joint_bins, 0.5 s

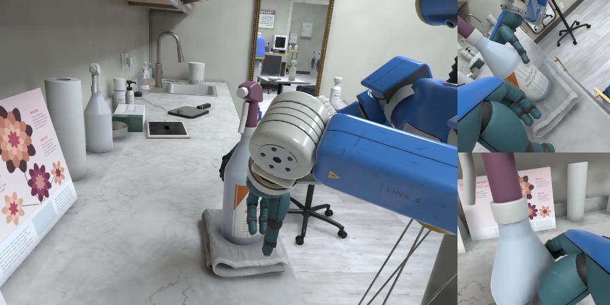R joints 53 17 -47 119 11 -95 115, 533 122 1063, 32 67 -67, 91 -42 0, 82, tips 15 -4 125, 20 92 126, 3 93 125. L joints 50 83 -38 96 124 -80 -60, 514 314 1054, -1 0 -100, -11 99 0, 38, tips 15 -20 124, 21 -74 125, 4 -74 125. Torso joints 607. Base. Camera 595 762 1349, -4 -94 -34, -100 1 8

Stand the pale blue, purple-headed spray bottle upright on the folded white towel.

128 128 127 127 127 129 128 179 127 127 128 128 128 128 128 128 128 128 127 128 127 128 128 128 101 128 128 128 128 128 128 128 128 128 128 128 128 128
